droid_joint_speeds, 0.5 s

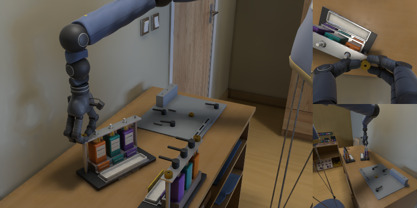R joints 82 16 -99 68 -77 -3 79, 897 -51 165, 0 0 -100, 46 89 0, 14, tips 0 -21 159, 15 14 160, -15 17 160. Torso joints 883. Base. Camera 705 1090 841, -5 -90 -43, -100 5 1

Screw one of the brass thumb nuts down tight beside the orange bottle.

[0.11, -0.02, -0.24, 0.04, 0.16, 0.17, -0.44, 0.87, 0.000, -0.021, 0.007, 0.000, 0.016, 0.004, 0.000, 0.022, 0.006, 0.008, 0.000, 0.000, 0.000]
